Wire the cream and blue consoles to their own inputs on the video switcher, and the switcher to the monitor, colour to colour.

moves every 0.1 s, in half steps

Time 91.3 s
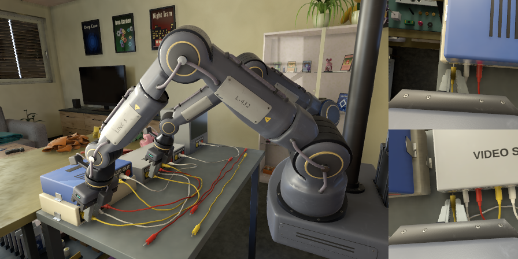C515 R461600450465592518546500589011e547503430 L428603388464592518546500589011e503495358

L497498503
hold
hold
R491498506 L493498506
R486498510 L486496510
R481496513 L482496511
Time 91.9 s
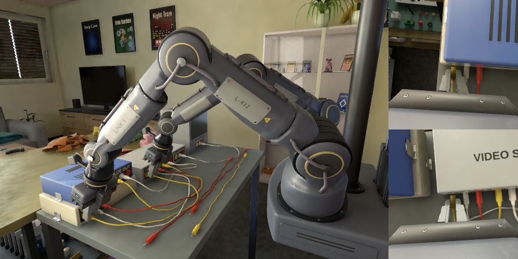C515 R460600450466592518546500589011e546504431 L427603388465592518546500589011e502496359

R479496514 L480496511
R477496514 L482496511
R481496513 L482494511
R486496510 L487496507
R493498506 L493496504
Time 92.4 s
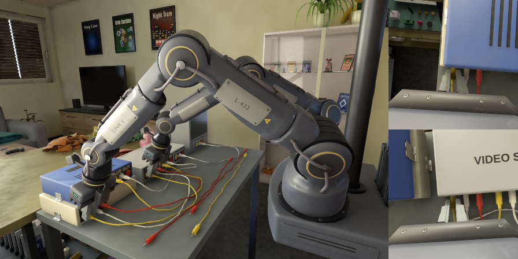C515 R459600451467593518546500589011e545505432 L427603389466592518546500589011e501497359

R499498502 L499498502
R502498501 L504498499
R502498501503500503500
hold
hold
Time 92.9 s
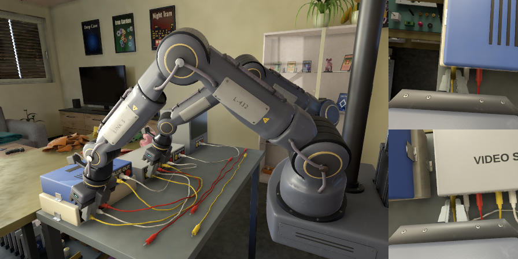C515 R459600451464592519546500589011e546504431 L427603389464592518546500589011e502496359

R502498501500500502510 L502498501500500502510
hold
hold
hold
R502498501
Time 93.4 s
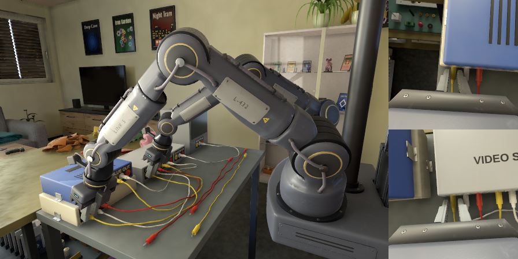C515 R459600451464591519546500589021e546504431 L427603389464591518546501589018e502495359

hold
hold
Le497506486
hold
R506494499 L506492499500498500500e500504484
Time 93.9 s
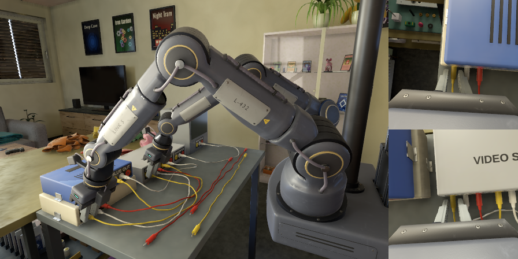C515 R459600451464591519546500589021e546504431 L427603389464591518546501589021e502496357

R510486500500502500500 L512480499e509492487
R523478502500508500500 L526468489500492500500
R544472512500518500500 L548458484500480500500
R559472522500526500500 L566462482500470500500
R566480535500534500500 L576472481500464500500
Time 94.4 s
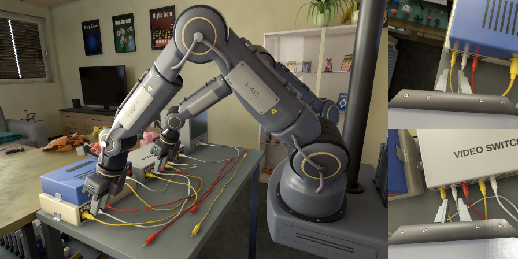C515 R469594454467591524558500581021e552498427 L438595385461591512531500595021e510486358

R568490541500536500500 L569484481500464500500
R567494545500538500500 L558492486500464500500
R567496545500536500500 L543498489500464500500
R567498545500536500500 L527498493500464500500
R567500545500536500500 L519498495498464499500
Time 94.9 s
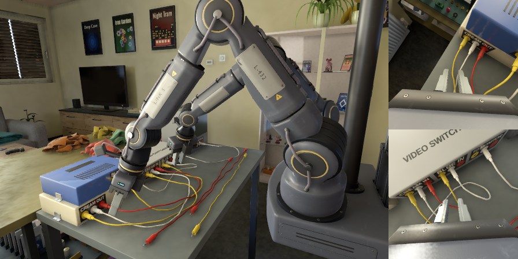C515 R486593465476591534582500557021e558493422 L449594382459591499498500600021e520478371

R569500547500536500500 L520498497498462499500
R569498545500536500500 L520498497500464500500
R569498547500536498500 L519498495500464500500
R567500545500536498500e503502489 L517498494500464500500
R567500545500536500500e501502489 L518498498498464500500
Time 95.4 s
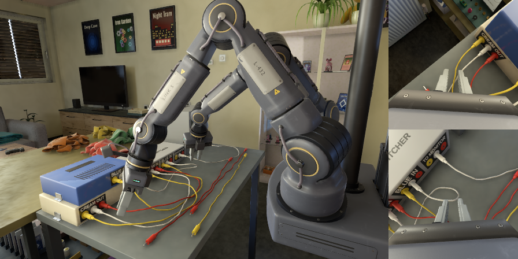C515 R504594478489591539596500527021e561491420 L454594380462592486465500594021e524478386

R569498547502536500500e503500495 L520498497498464500500
R569498547500536500500e500498502 L520498497500464500500
R567500545500536500500e497500505 L517498496500464500500
R569500545500538500500 L519498495500464500500
R567500545500536500500 L521500495500466500500
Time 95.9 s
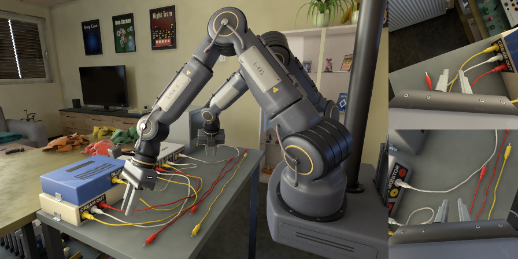C515 R522594490502591540600500494021e561490420 L459594379469592474436500577021e527480398

R567498545500536500500 L529498493500464500500
R569498547500536498500 L543498489500464500500
R569500547500536498500 L562500485500464500500
R564500542500534500500 L570502483498466500500
R552502535502528500500 L562502485498472500500
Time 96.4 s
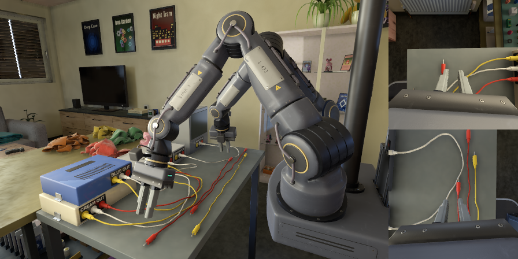C515 R537594500514592538594500465021e559490426 L470594376478591466417500555021e533480406

R539504525502520500500 L547502488500478500500
R524504515500514500500 L529504491500486500500
R513502509 L516504496500492500500
R505502505500502500500
hold
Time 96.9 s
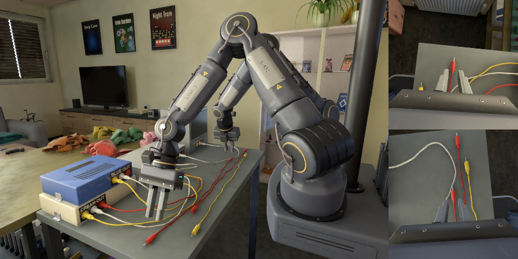C515 R543595505519591536589500455021e557491429 L477595375482591463411500545021e536481408

L502498500
hold
R504502499 L501502498500502500500
R506512499 L501512496500504500500
R509526502 L501524494500506500500
R512538505 L498536490500508500500
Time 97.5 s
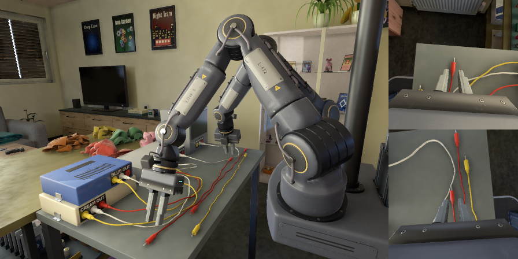C515 R544598504519591536589500455021e555492429 L477598374481591464412500547021e534482408

R513542509 L495542487500508500500
R511538510 L495540487
R508530508 L495530489
R506520507 L498518492
R505512503 L499510496
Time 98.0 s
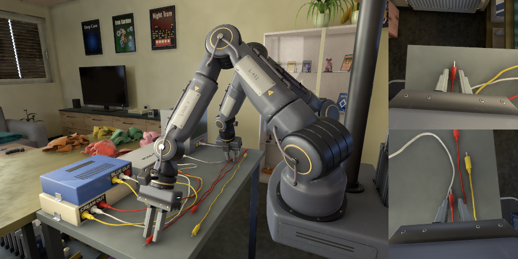C515 R546607507519591536589499455021e550496434 L475607371480591464413501550021e526487409

hold
hold
R500498500502500501479 L502498500500500502479
hold
R502498500
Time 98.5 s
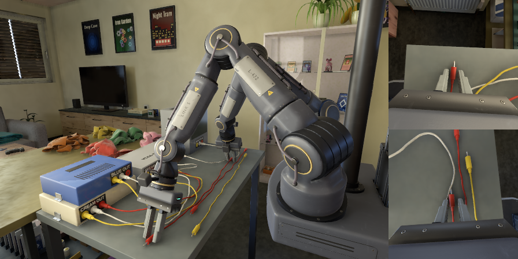C515 R546607507518591537589500455021e550496434 L475607371479591465413500550017e526488409

hold
hold
hold
hold
hold
R500486498 L503486503500502500500
